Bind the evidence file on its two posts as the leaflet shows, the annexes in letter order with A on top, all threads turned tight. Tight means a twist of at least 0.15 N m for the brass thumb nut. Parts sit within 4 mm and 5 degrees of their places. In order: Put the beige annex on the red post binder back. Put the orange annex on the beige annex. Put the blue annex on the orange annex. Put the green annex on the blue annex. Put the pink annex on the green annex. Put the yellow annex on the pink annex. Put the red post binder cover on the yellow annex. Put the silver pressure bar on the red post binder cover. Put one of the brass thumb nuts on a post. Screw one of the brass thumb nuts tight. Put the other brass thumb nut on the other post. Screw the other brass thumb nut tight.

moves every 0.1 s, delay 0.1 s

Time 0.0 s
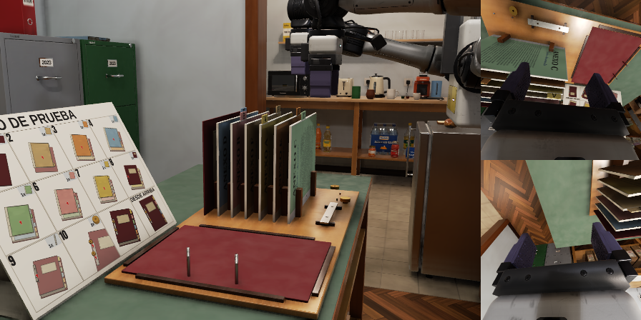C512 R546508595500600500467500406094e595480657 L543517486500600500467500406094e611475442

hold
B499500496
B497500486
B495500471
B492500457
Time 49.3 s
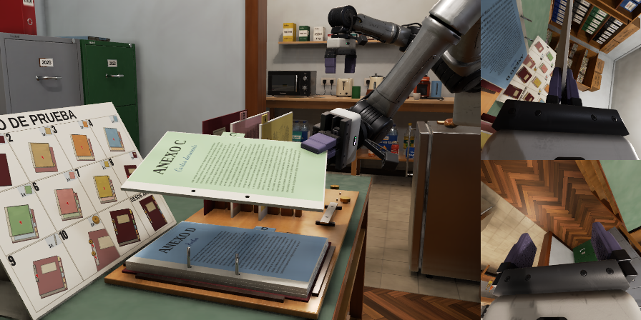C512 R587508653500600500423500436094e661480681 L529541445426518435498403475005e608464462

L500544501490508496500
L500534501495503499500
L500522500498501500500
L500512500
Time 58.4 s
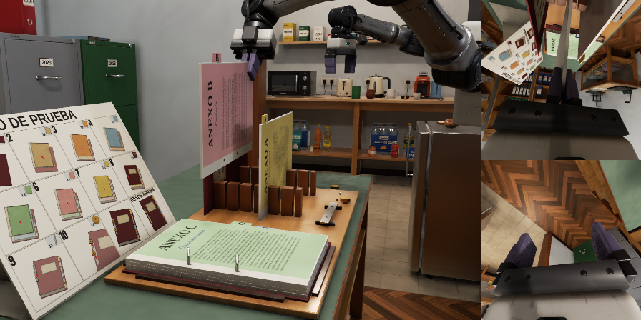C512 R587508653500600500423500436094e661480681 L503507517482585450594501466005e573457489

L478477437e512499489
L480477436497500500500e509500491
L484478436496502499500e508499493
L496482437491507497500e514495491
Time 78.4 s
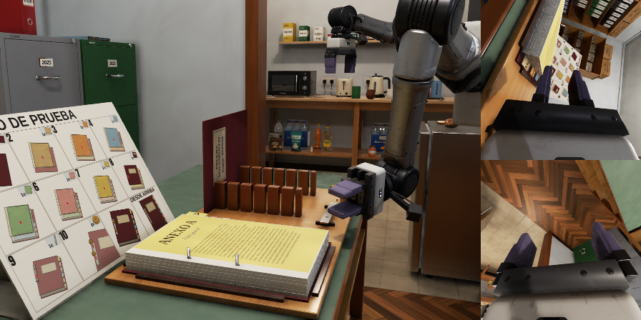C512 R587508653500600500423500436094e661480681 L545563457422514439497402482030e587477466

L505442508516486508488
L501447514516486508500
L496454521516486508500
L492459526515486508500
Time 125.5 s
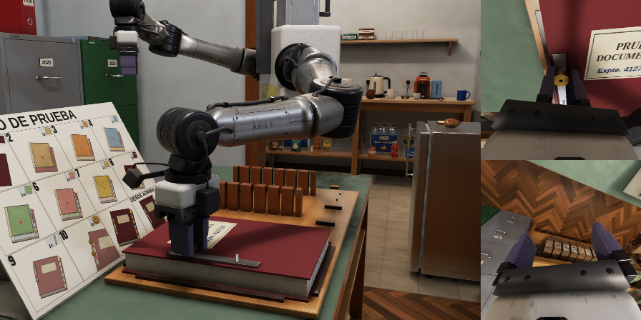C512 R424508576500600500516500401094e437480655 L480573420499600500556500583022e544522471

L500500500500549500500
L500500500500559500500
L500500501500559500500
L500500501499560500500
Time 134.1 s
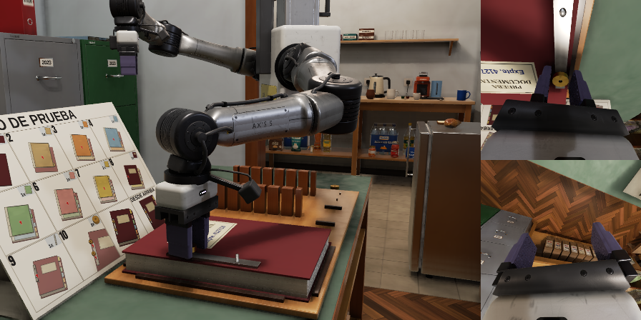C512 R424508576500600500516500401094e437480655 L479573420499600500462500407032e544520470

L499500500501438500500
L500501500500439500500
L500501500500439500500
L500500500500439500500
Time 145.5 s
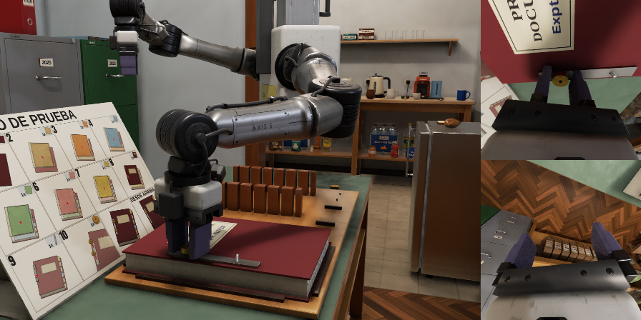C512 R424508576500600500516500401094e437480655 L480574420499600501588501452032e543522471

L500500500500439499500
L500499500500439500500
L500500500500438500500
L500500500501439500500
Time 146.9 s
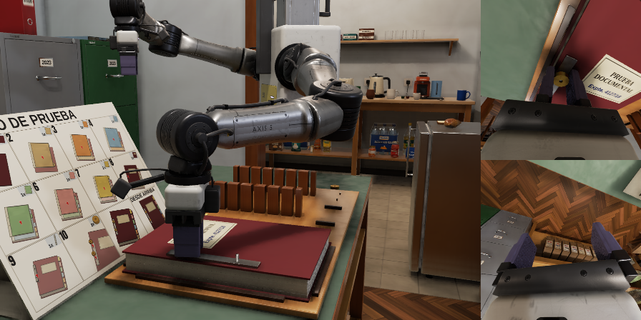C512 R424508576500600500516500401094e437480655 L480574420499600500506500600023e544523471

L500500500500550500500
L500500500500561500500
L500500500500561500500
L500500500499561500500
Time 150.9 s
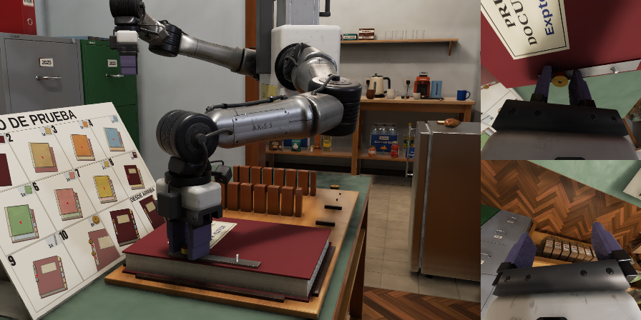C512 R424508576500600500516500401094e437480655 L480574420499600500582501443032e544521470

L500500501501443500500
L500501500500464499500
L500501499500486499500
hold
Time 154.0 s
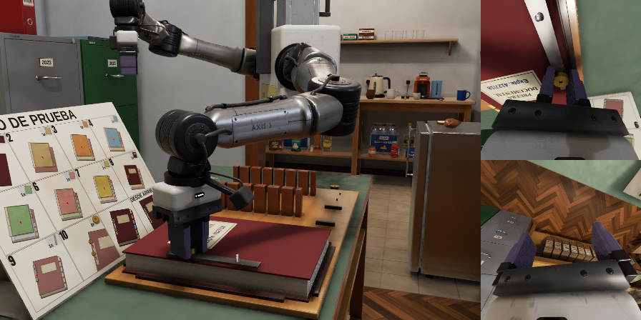C512 R424508576500600500516500401094e437480655 L480574420500600501422500437023e543521470

L500500500499558501511
L500500500499537500500
L500500500500514500500
hold
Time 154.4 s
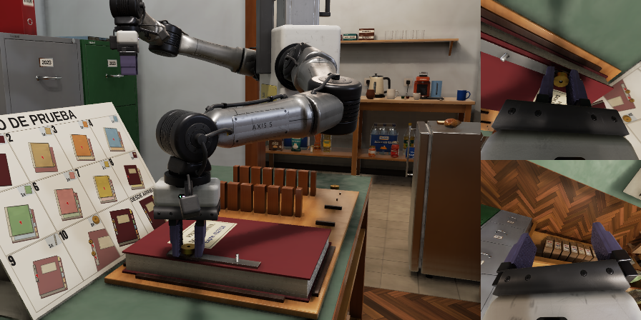C512 R424508576500600500516500401094e437480655 L479574420499600501400499508023e544520470

hold
hold
L500498500
L501487500500497500500
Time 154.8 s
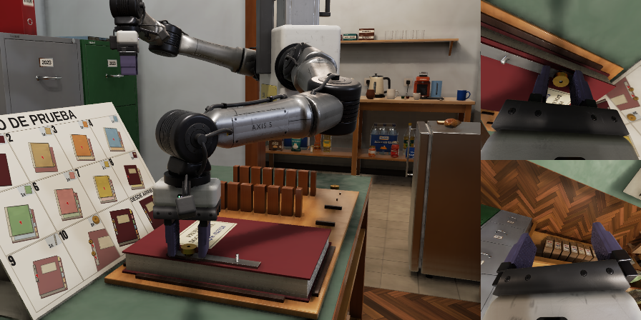C512 R424508576500600500516500401094e437480655 L480574420499600501401499510036e543521470

L501475500500491500500
L502472500499478500500
L502477502500466500500
L505483504500459500500
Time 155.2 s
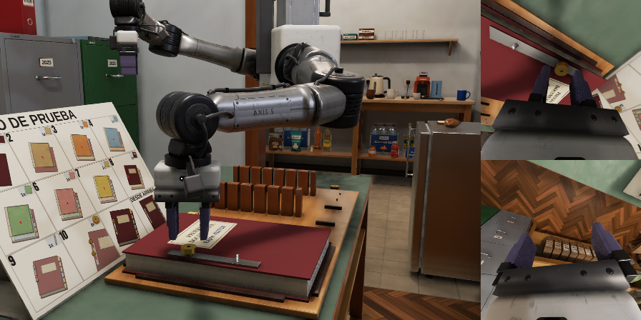C512 R424508576500600500516500401094e437480655 L480566420499600500400499495036e545517470

L508487505500458500500
L511490505500458499500
L513492506501458500500
L514495508501458500500
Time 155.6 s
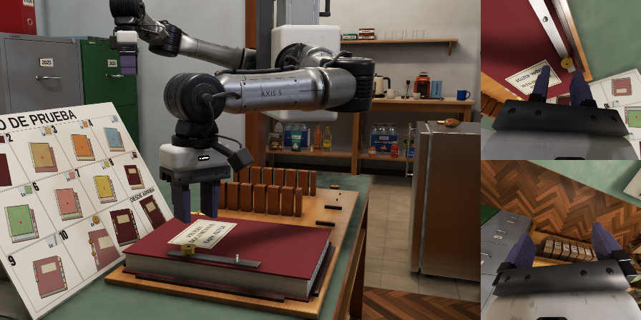C512 R424508576500600500516500401094e437480655 L483560422500600499421499439036e550509469

L515497509500461500500
L513501508500471500500e509471502
L511504506501482500500e507484502
L507505504501491500500
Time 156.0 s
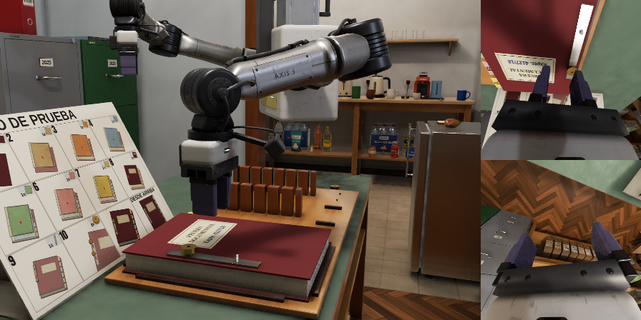C512 R424508576500600500516500401094e437480655 L489559425500600499464499407036e555495470

L503503502500496500500
L501501501500498500500
hold
hold
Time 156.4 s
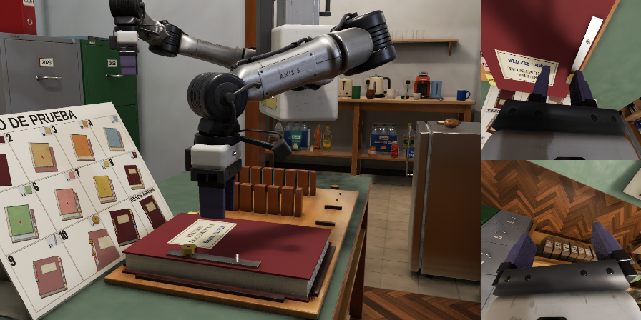C512 R424508576500600500516500401094e437480655 L491560426500600500473500404036e557492470

hold
B502498504
B507496510
B512494518
B517490526
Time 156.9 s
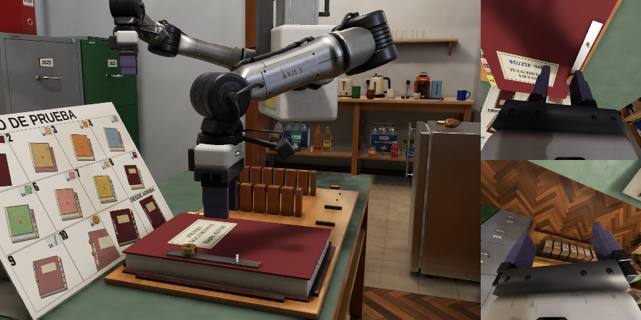C512 R424508575500600500518500402094e436480654 L493560426500600500474500403036e557492471

B522487534
L500501501 B527484540
B531480546
B535475553
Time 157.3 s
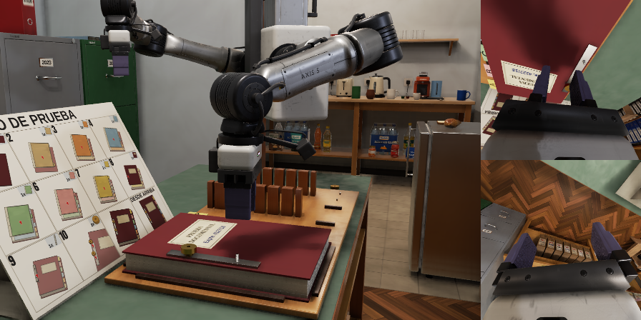C512 R419508567500600500527500404094e424480647 L501560426500600500483500401036e562492476

B539470559
B542466564
B544461568
B545456572
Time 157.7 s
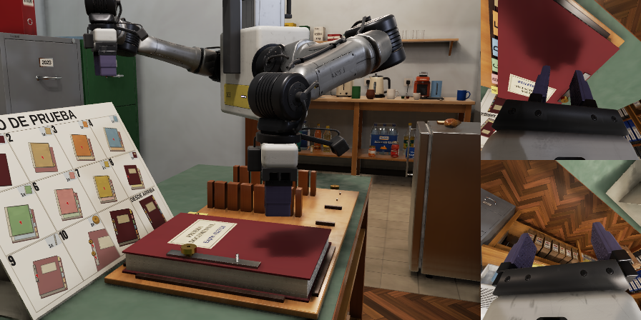C512 R411508556500600500543500410094e403480635 L517560430500600500500500400036e568492489

B546450576
B544446579
B543441581
B540438581
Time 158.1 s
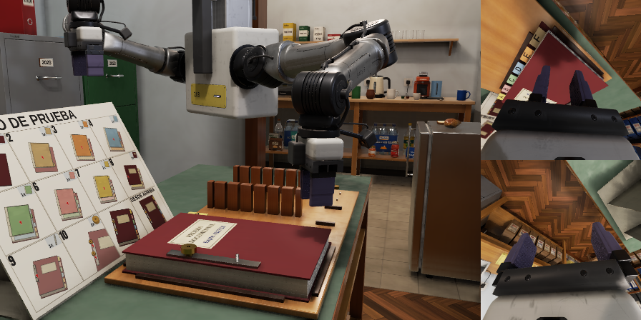C512 R404508544500600500562500421094e379480619 L534560444500600500522500402036e571492514

B537435582
B532433582
B527433581
B523433579
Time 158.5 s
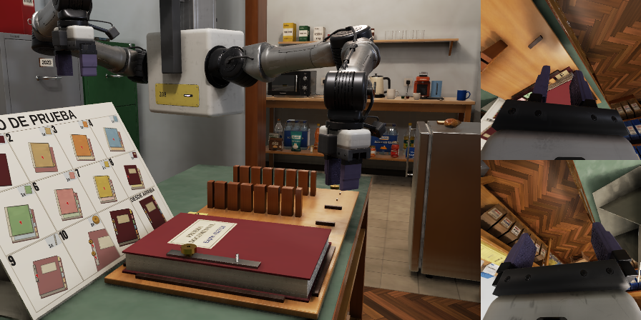C512 R400508537500600500579500438094e357480604 L551560471499600500545500411036e570492548

B518435577
B513438573
B509441570
B505446566
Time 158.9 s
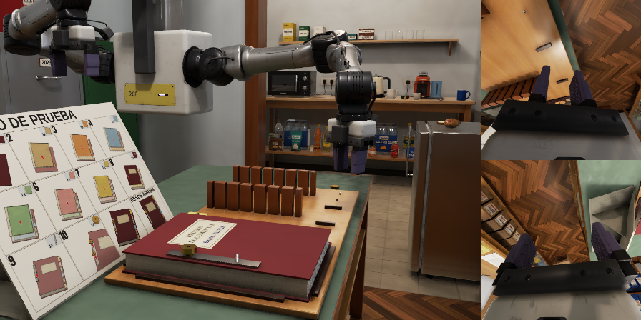C512 R401508536500600500591500458094e344480592 L562560506500600500564500423036e563492585

B503451561
B500456555
B498461549
B497468542
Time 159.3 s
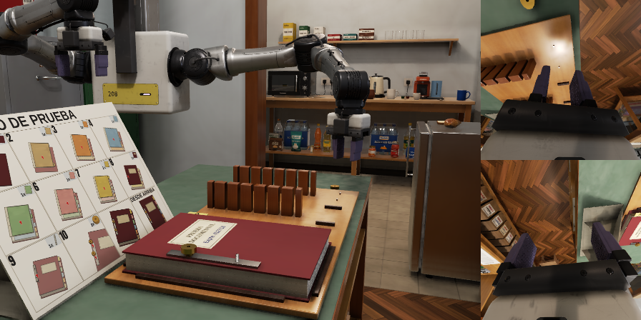C512 R404508540500600500597500475094e338480584 L568560540500600500577500436036e555492618

B497474535
B497479529
B497485521
B498490514
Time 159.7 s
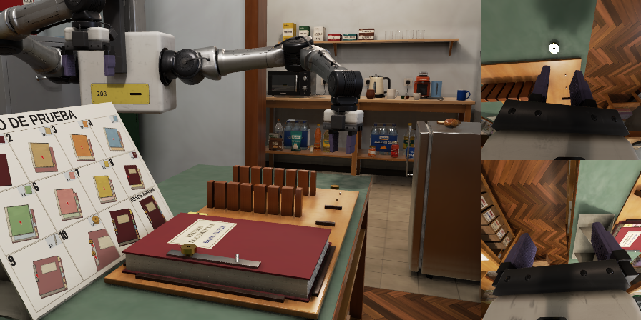C512 R407508544500600500599500486094e336480580 L570560562500600500583500445036e548492638

hold
hold
hold
hold
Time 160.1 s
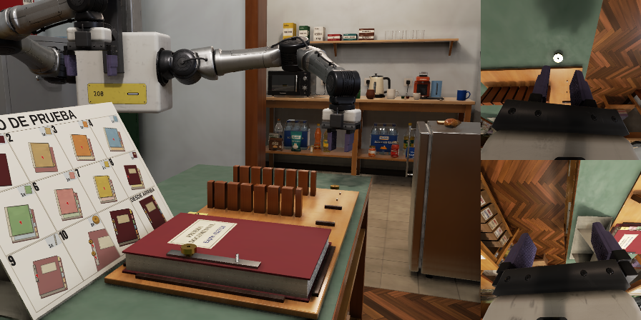C512 R408508545500600500599500488094e336480580 L570560567500600500585500447036e547492642

hold
hold
hold
hold
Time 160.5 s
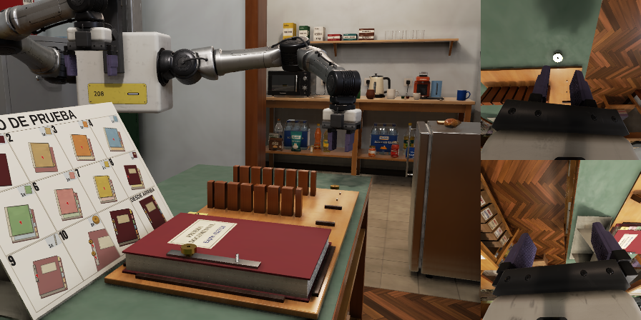C512 R408508545500600500599500488094e336480580 L570560567500600500585500447036e547492642

L497513497
L495526494
L493533493
L493533493
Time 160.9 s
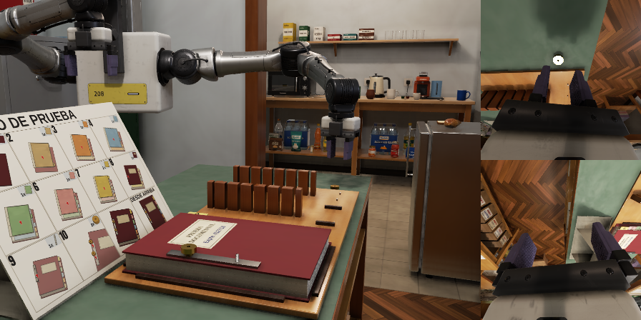C512 R408508545500600500599500488094e336480580 L569567565500600500585500447036e547496641

L494534494
L496534495
L497530497
L499525499500500500464
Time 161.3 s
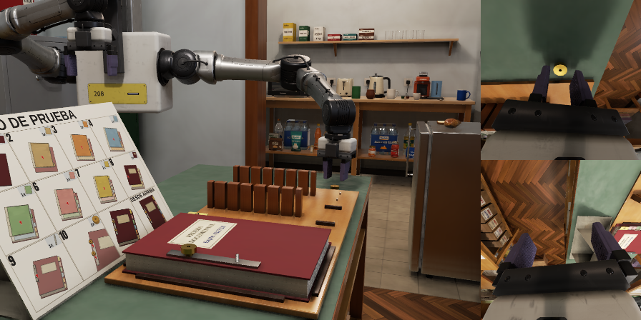C512 R408508545500600500599500488094e336480580 L567581563500600500585500447036e546507638

L500516500
L500508500
hold
hold
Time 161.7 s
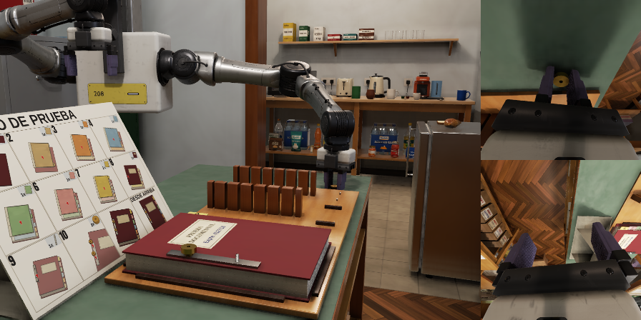C512 R408508545500600500599500488094e336480580 L566587563500600500585500447023e546513637

hold
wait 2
L500484500
L500466500
L501452500
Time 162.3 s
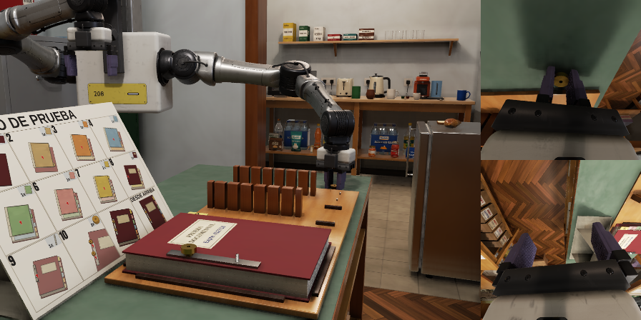C512 R407508545500600500599500488094e336480580 L566585563500600500585500447022e546511637

L501449500
L500456500
L499469500
L499483500
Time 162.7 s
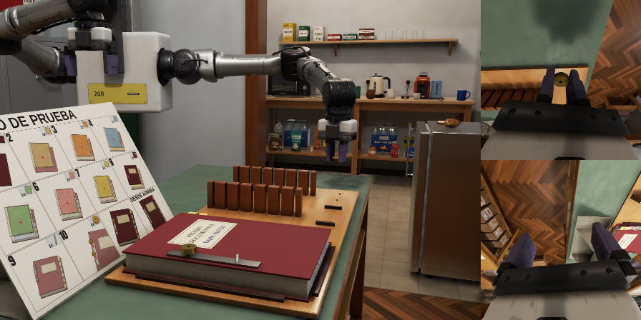C512 R408508545500600500599500488094e336480580 L567565563500600500585500447022e547499640

L500490500
hold
hold
hold
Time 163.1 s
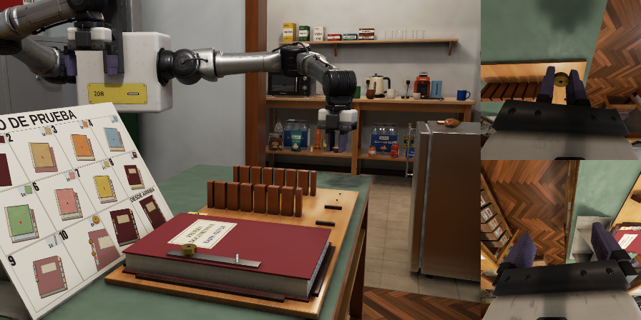C512 R408508545500600500599500488094e336480580 L566560563500600500585500447022e547497640

hold
B501503496
B502508490
B503513482
L502498499 B504519474
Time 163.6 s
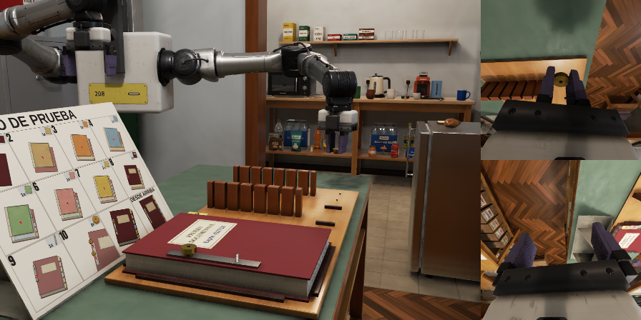C512 R407508544500600500599500486094e336480580 L566560559500600500584500445022e548497638

B504525466
B505531460
B506537454
B505543447
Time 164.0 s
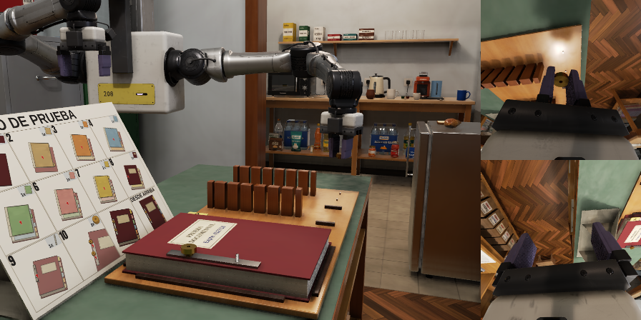C512 R404508540500600500597500476094e337480583 L564560539500600500577500437022e553497621

B503548441
B502553436
L500500500 B500558431
B496563428
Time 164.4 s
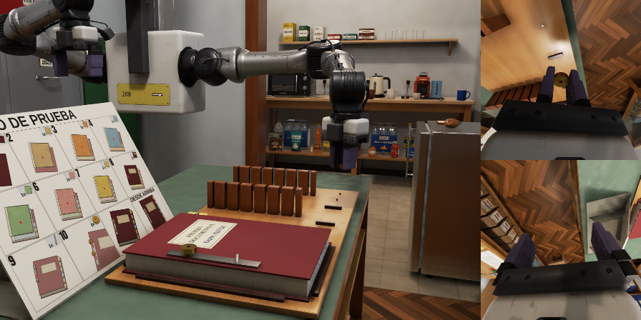C512 R401508536500600500591500459094e342480590 L558560506500600500565500424022e562497590

B492567424
B488569422
B484570420
B480571418
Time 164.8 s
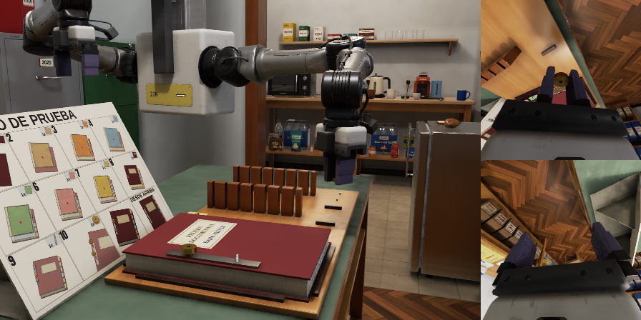C512 R401508536500600500580500440094e355480601 L547560472500600500546500411022e569498553

B475570417
B471568417
B467565418
B464561420
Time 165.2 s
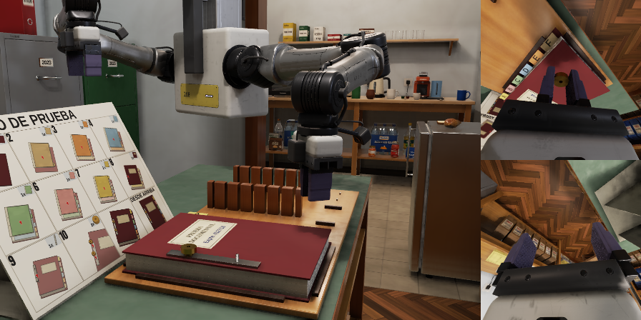C512 R404508543500600500563500422094e375480616 L530560445500600500523500403022e571498518

B463557423
B462552426
B461546429
B462540433
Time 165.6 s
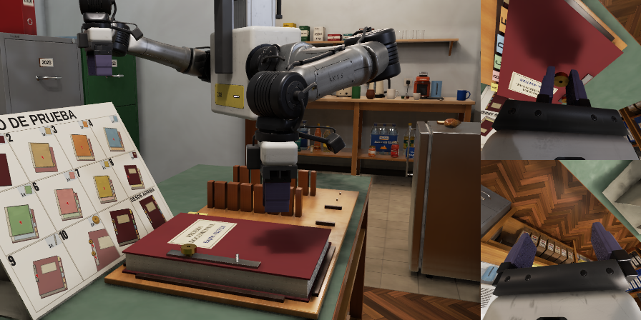C512 R411508554500600500544500410094e399480632 L512560430500600500501500400022e567498492

B464534438
B466529444
B470524450
B473520456
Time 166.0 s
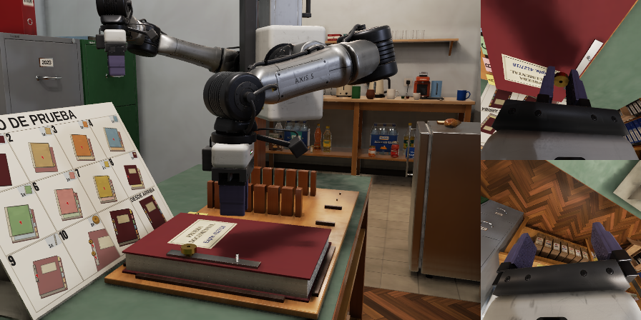C512 R418508568500600500527500404094e421480646 L495560428500600500483500401022e560498477

B477515463
B481511470
B486508477
B491506485
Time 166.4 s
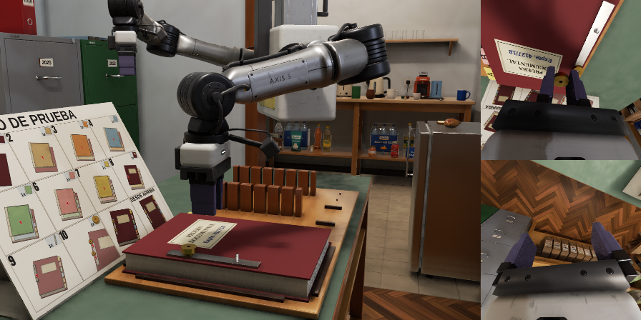C512 R423508576500600500517500401094e435480654 L486560429500600500473500404022e555497470

B496503493
hold
hold
hold
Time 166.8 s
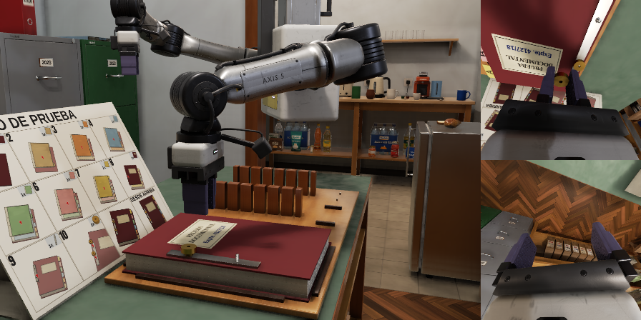C512 R424508578500600500515500401094e439480656 L483560429500600500471500404022e553497469

hold
L503501496500487500500
L506503494500472500500
L507504493500462500500
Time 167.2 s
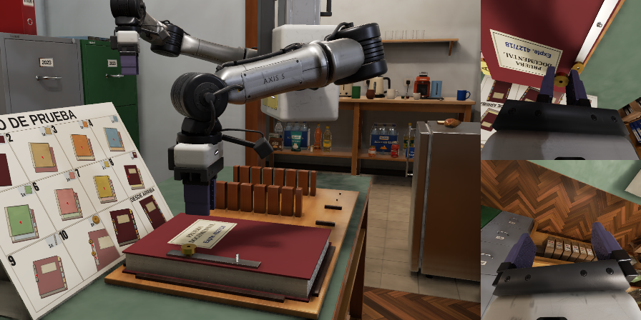C512 R424508578500600500515500401094e439480656 L484560429500600500484500401022e553497469

L507504492500457500500
L507504493500454500500
L507504493500453500500
L506503494500454500500
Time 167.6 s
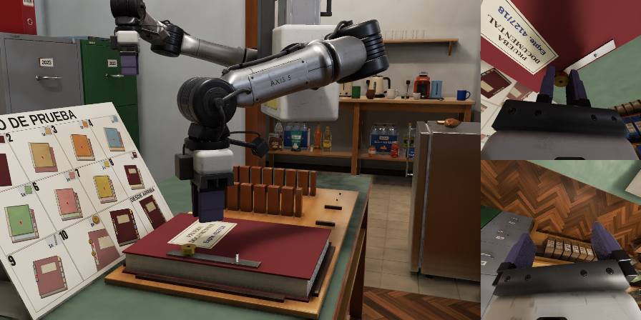C512 R424508578500600500515500401094e439480656 L487562425500600500545500411022e554496469

L505503494500454500500
L505502494500453500500
L505503494500453500500
L505503494500453500500
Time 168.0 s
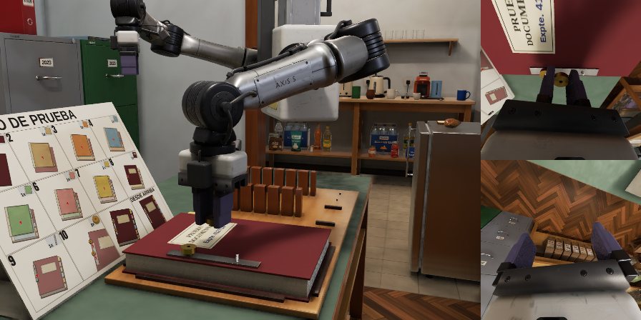C512 R424508578500600500515500401094e439480656 L489563423500600500592500460022e554496469

L505503495500454500500
L506502495500454500500
L506502494500453500500
L505502494500453500500
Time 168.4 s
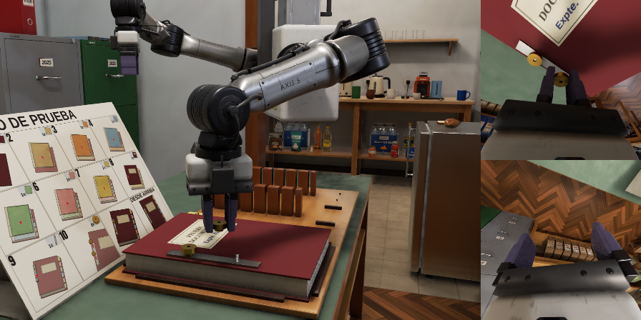C512 R424508578500600500515500401094e439480656 L492564421500600500596500527022e554496469

L505503494500454500500
L505503494500454500500
L505503494500453500500
L505503494500453500500
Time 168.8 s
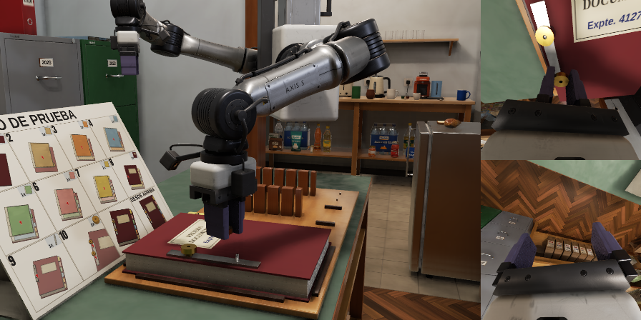C512 R424508578500600500515500401094e439480656 L494566418500600500558500582022e553496469

L506504493500454500500
L507504493500455500500
L507504493500456500500
L506503494499465500500
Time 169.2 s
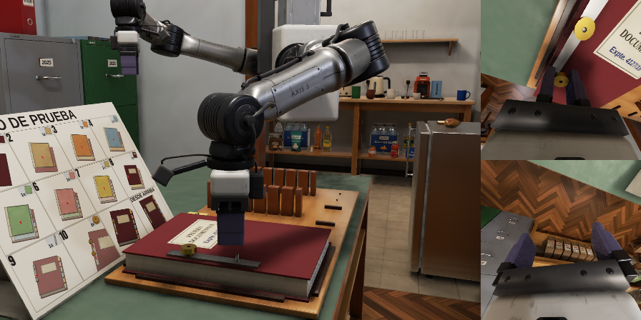C512 R424508578500600500515500401094e439480656 L497567415500600500494500600022e553497469

L505503495499476500500
L504502496500486500500
L502501498500492500500
hold
